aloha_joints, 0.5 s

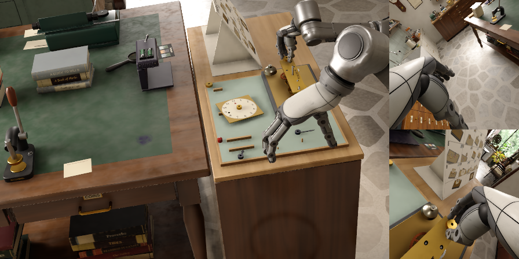R joints -1 50 6 109 16 -98 75, 472 -649 101, 1 0 -100, 31 -95 0, 18, tips 16 32 134, 26 66 135, 7 66 135, -11 46 60. L joints 73 66 -42 121 70 -96 65, 634 236 435, 0 0 -100, -100 0 0, 104, tips 9 10 133, 25 -112 135, 6 -113 135, -11 -113 131. Torso joints 734. Base. Camera 837 1111 1172, 0 -80 -60, -99 10 -13
[1.281, 1.147, -0.730, 2.105, 1.218, -1.676, 1.133, 1.00, 0.009, 0.010, 0.133, 0.025, -0.112, 0.135, 0.006, -0.113, 0.135, -0.011, -0.113, 0.131, -0.017, 0.874, 0.103, 1.904, 0.271, -1.703, 1.314, 0.17, 0.016, 0.032, 0.134, 0.026, 0.066, 0.135, 0.007, 0.066, 0.135, -0.011, 0.046, 0.060, 0.734, 0.000, 0.000, 0.000]

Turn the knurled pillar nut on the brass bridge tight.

[1.281, 1.148, -0.729, 2.106, 1.219, -1.676, 1.134, 1.00, 0.009, 0.010, 0.133, 0.025, -0.112, 0.135, 0.006, -0.113, 0.135, -0.011, -0.113, 0.131, -0.046, 0.899, 0.108, 1.921, 0.309, -1.643, 1.247, 0.22, 0.015, 0.029, 0.134, 0.026, 0.069, 0.135, 0.007, 0.069, 0.135, -0.011, 0.046, 0.061, 0.734, 0.000, 0.000, 0.001]
